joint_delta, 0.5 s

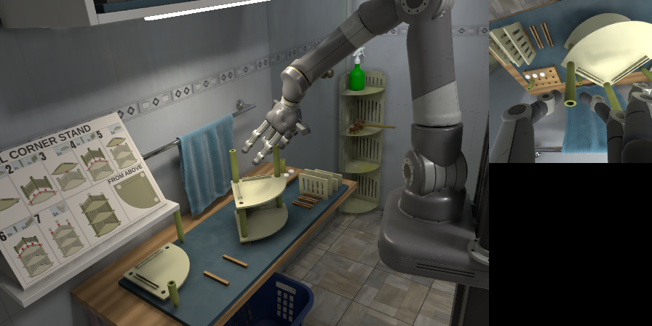R joints 65 6 44 122 -22 34 -82, 541 -217 285, 38 -20 -90, 49 87 1, 32, tips 0 -29 176, 30 114 166, 0 27 178, -30 111 167. Torso joints 711. Base. Camera 100 949 802, 40 -82 -42, -91 -40 -9

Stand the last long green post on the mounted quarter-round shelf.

R525437498432606623298501t500499500i500509493m500500500r500513490 B500500500
